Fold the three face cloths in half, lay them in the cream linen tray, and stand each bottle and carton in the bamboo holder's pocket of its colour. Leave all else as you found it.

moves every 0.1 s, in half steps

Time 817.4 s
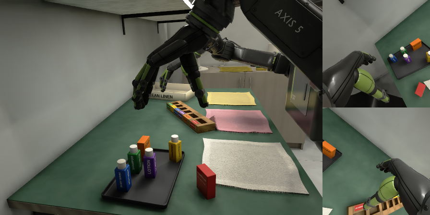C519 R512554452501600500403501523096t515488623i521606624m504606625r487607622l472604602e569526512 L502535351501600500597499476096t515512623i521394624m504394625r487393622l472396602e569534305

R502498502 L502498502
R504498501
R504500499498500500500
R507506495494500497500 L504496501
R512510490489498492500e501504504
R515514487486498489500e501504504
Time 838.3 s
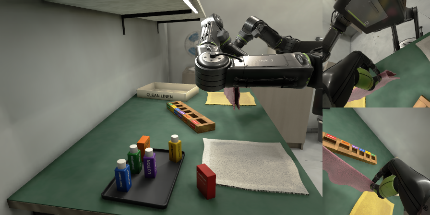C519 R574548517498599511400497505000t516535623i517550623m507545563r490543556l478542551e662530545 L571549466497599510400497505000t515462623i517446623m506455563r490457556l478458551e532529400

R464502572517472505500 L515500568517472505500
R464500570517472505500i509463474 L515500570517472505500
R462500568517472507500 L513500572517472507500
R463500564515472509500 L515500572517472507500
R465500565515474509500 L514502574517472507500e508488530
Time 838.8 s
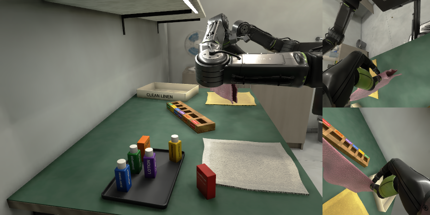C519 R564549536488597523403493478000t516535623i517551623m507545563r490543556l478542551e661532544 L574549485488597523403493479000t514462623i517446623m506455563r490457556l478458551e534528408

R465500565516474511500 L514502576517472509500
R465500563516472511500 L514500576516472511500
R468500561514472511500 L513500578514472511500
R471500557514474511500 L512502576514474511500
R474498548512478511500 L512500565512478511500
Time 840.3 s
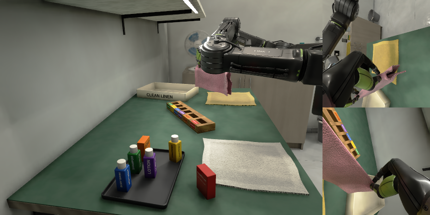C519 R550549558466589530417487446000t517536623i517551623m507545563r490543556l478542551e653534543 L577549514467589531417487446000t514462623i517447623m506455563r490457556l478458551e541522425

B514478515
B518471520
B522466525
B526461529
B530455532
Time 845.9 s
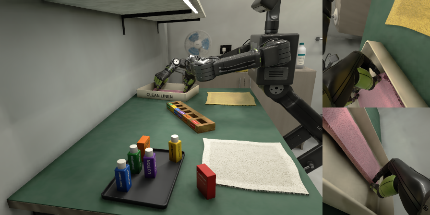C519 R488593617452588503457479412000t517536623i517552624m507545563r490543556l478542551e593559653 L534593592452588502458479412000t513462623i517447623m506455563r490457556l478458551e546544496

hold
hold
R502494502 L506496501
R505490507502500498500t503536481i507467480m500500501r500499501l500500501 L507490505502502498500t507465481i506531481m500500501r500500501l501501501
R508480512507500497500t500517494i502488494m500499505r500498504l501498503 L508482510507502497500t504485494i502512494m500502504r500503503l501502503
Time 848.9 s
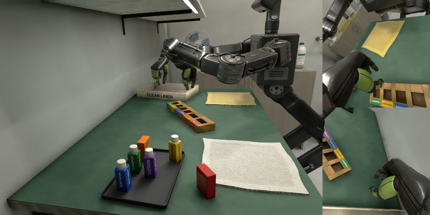C519 R495568551500600500430500429013t515527624i515567626m506543574r490540566l479539560e568537615 L531567516500600500430500429013t516473624i515433626m507457574r490460566l479461560e560537449

hold
R504496503 L504496503
hold
hold
L504498501
hold
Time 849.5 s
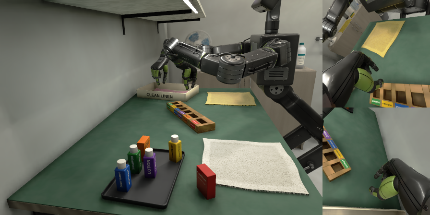C519 R495567551500600500430500429013t515527624i515567626m506543574r490540566l479539560e568537616 L531567516500600500430500429013t516473624i515433626m507457574r490460566l479461560e560537449

B499502502
B498509509
B496518518
B493528528
B490537536
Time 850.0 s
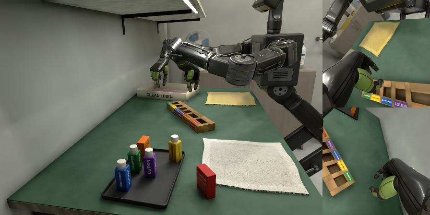C519 R496568534500600500435500424013t515527624i515567626m506543574r490540566l479539560e565537604 L534567501500600500435500424013t516473624i515433626m507457574r490460566l479461560e565537437

B488544544
B487550550
B485554555
B484557558
B483558560
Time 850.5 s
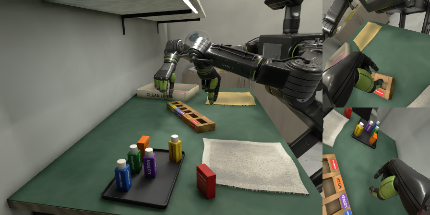C519 R505568474500600500451500413013t515527624i515567626m506543574r490540566l479539560e559537560 L549567450500600500451500413013t516473624i515433626m507457574r490460566l479461560e590537396

B484558559
B484556557
B485554554
B487548549
B489542542
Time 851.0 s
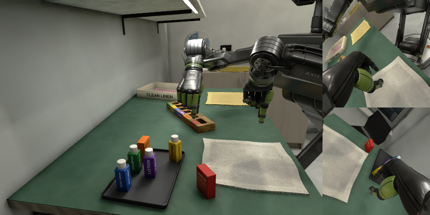C519 R526567418500600501470501405013t515527624i515567626m506543574r490540566l479539560e561537512 L574567402500600501470501405013t516473624i515433626m507457574r490460566l479461560e626537358

B491534535
B493526526
B496516517
B498507507
hold
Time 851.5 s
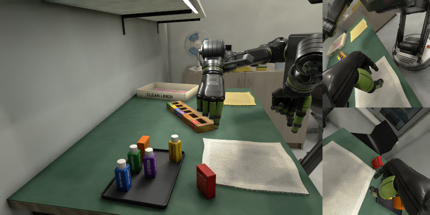C519 R536567400500600501476501403013t515527624i515567626m506543574r490540566l479539560e565537492 L585567388500600500476500403013t516473624i515433626m507457574r490460566l479461560e643537344

hold
hold
hold
hold
hold
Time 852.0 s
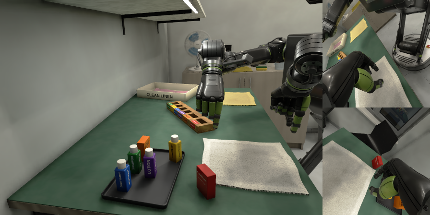C519 R536567400500600500476500403013t515527624i515567626m506543574r490540566l479539560e566537492 L585567388500600500476500403013t516473624i515433626m507457574r490460566l479461560e643537344

hold
hold
R499518506t500490500i500509500 L497518506t500510501i500491500
R497540507 L495540507
R492560509 L492562509
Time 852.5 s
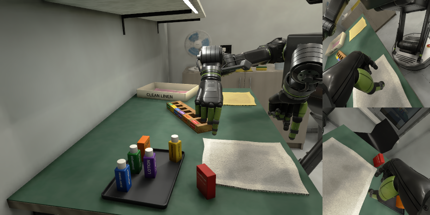C519 R535573401500600500476500403025t515519625i515575626m506543574r490540566l479539560e566539493 L583573389500600500476500403025t515481625i515425626m507457574r490460566l479461560e643538345

R492570511 L490572508
R494576509 L495574507
R499570506 L499570504
R502556502 L502556502
R504544501 L502544502e504510501
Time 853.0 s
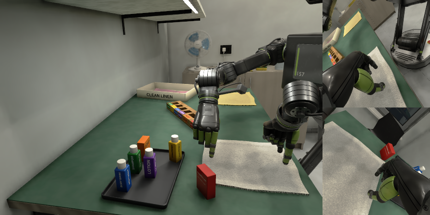C519 R534592402500600500476500403027t515517624i515576626m506543574r490540566l479539560e567549494 L582592390500600501476501403028t515483625i515424626m507457574r490460566l479461560e643547346

R502532502 L502532502e500508502
R499522504 L502522502498500500500e500508502
R502510502 L502510502
R502502502
Lt500500499i500499500
hold
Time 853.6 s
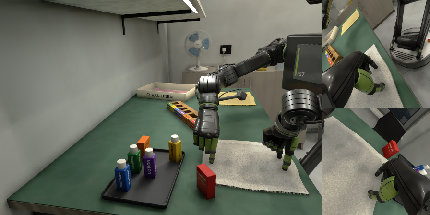C519 R534596402500600500476500403027t515517624i515576626m506543574r490540566l479539560e568552494 L583595390500600500476500403028t515483624i515424626m507457574r490460566l479461560e644548346

Rt500506500i499495500 Lt500494500i500505500
Lt500495500
Ri500494500
Rt500505500i500493500 Lt500494500i500507500
Rt500505500i500493500
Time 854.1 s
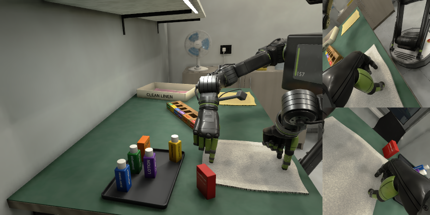C519 R534595402500600500476500403022t515521625i515573626m506543574r490540566l479539560e568552494 L583595390500600500476500403025t515480625i515425626m507457574r490460566l479461560e644548346

Ri500492500 Li500502500
Rt500506499i500491499 L500504502t500494499i500502499
Rt500507499i501490499 Lt500493499
Ri501490499
Ri501491499 Lt501482496i502519496m500500499r500500498l500499499
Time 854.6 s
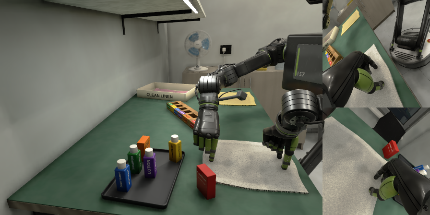C519 R534595401500600500476500403013t515526624i515565626m506543574r490540566l479539560e568552494 L583595390500600500476500403022t515478625i515424626m507457574r490460566l479461560e643548346

R501502504t500505500i501492499 Lt503466488i505536488m500500497r500500497l500500497
Ri501492499 Lt506456478i508545478
Rt500505500i501493500 Lt505466481i506532482m500500497r500500497l501500497
Rt500507500i501493500 Lt504470484i506529484m500500497r500500497
Ri501491499 Lt504470483i506530483m500500497r500500497l501499498
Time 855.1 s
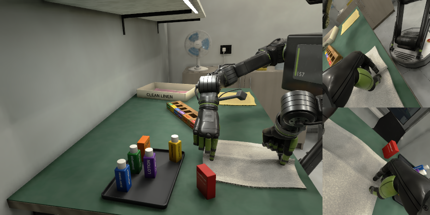C519 R534595401500600500476500403008t515528625i516559627m506543574r490540566l479539560e568552494 L582596390500600500476500403000t516460621i517444622m507456570r490460562l479461556e643548346

Rt500508499i501490498 Lt504468482i506531482m500500497r500500497l500500498
Rt500505499i501493498 Lt505467481i507533481m500500497r500500497l500500498
Rt502522493i504479492m500500499r500500498l500500499 Lt505466481i507534480m500500497l500500498
Rt504538483i507465480m501500497r500500497l500500497 Lt505465480m500500497r500499498l500499498
R502502502498500500500t506547473i510458469r500500497 Li508535478m500500497l500499498
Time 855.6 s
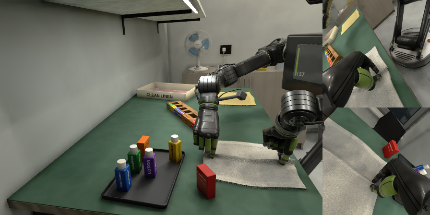C519 R534596402500600500476500403000t515534624i517549625m506543572r490540564l479539558e568552494 L582596390500600500476500403000t516459621i516443623m507456565r491460558l479460553e643548346

R502502502m500500497r500500497l501500497 Lt505464479i508536478m500499498r499499498
Rm500500497r500500497l501501497 Lm500499498r499499499l500499499
Ri510459470m500500497r500500497 Li508537477
Rt506544474i510458469m500500497r500500497l500500498 Lt505464478r500498499l500499499
Rm500500497r500501497l500500498
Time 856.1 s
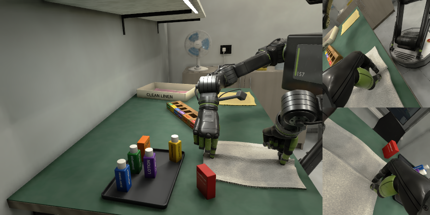C519 R534596402500600499476499403000t515535624i517550625m506543568r490540560l479540554e568552495 L582596390500600500476500403000t516459622i516443623m507455563r490458556l478458551e643548346

Rm500500497l500500498
R502498502m500500497r500501498l500501498 L502498502
R502484502m500500497 L502482502
R502464502m500501498r499501498l500501499 L502462502
R500444502l500501499e492466498 L502442502
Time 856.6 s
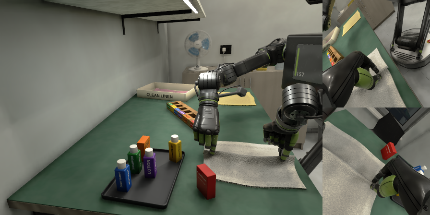C519 R534591402500600500476500403000t515535624i517550625m506544563r490541557l478541552e567551495 L582591390500600500476500403000t516459622i516443623m507455563r490457556l478458551e643546346

R501430504m500501499r500501499 L504430503
R501416504r500502499 L504418503
R502408502 L504410503
R500402502 L504404503
R499402504 L504402503e487462502
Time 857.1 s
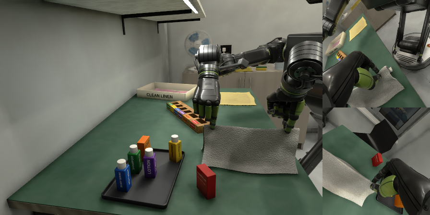C519 R533568402500600499476499403000t515535624i517550625m506545563r490543556l478542551e565539494 L583568390500600500476500403000t516459622i516443624m507455563r490457556l478458551e642538345

R494402509502498502500 L500402510500498502500e485456503
R488408518501498504500 L496408522499498504500
R475426536498494510500 L484426542500494508500
R461448552497492514500 L469448563499492514500
R453474564499490516500 L458474579497490516500
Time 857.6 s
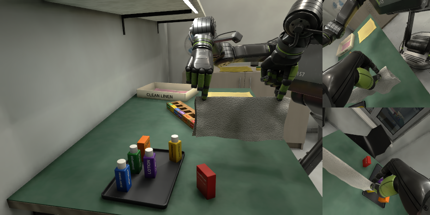C519 R527549409492600499481497402000t515535624i517550625m506545563r490543556l478542551e564528496 L577549400492600499481497402000t516459622i516443624m507455563r490457556l478458551e635529348

R450490568498488520500e485500554 L455490585497488518500e461492523
R448500569498488520500 L455500585498488520500e467492522
R450500568496490520500 L457500585498488520500
R450502568496490520500 L457500587496490520500
R450502568496488520500 L454500589496490520500
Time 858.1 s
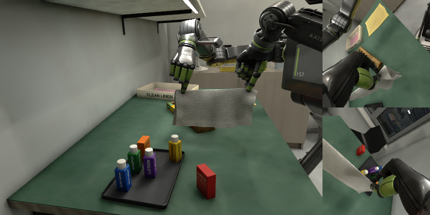C519 R513548426475597494492492401000t515535624i517550625m506545563r490543556l478542551e561530511 L564548422476597494492492401000t516459622i516443623m507455563r490457556l478458551e625527356

R448502569496488520500 L454502589496490520500
R450502570496490520500 L455500587496490520500
R450504568494490519500 L455500587496490520500e458482547
R453504566494490519500t506544474 L457502583494490519500
R458502557495492515500 L464500570495492517500
